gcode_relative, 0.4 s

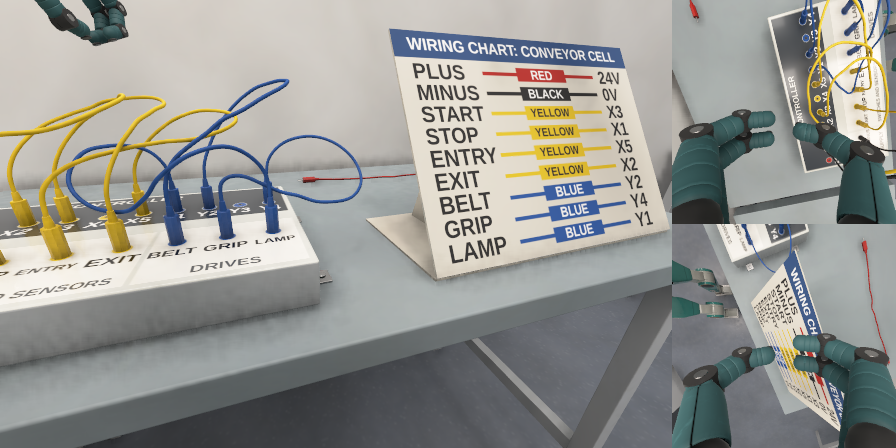R 574 -199 1148, 3 23 -97, 100 0 4, 17, tips 0 -17 129, 12 17 131, -12 17 130. L 621 308 1056, 2 -23 -97, -100 -1 -2, 17, tips 0 17 129, 12 -17 131, -12 -17 130. Base. Head 0 23. Camera 193 0 983, 92 0 -39, 0 -100 0

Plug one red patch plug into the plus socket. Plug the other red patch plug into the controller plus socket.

T1 G91 G1 X0.0 Y0.0 Z0.0 A0.0 B0.0 C0.0 S17.1
T2 G91 G1 X0.0 Y0.0 Z0.0 A0.0 B0.0 C0.0 S16.9
M100 (base) 50.2 -68.5 2.9
